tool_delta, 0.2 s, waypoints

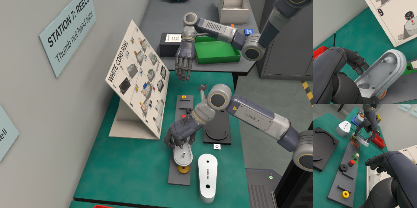R 101 676 899, -7 94 -33, -20 -34 -92, 96, tips 15 -12 123, 21 106 124, 4 106 125, -13 107 122, -28 104 102. L 47 723 557, 1 100 -6, 99 0 10, 52, tips 15 -14 125, 24 -81 126, 6 -79 125, -10 -43 57, -22 -41 52. Base. Camera 794, -4 69 73, 100 6 0

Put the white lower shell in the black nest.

R500500500 L532543498501499507486t501492499i500505500m500502500r500501500l500500500
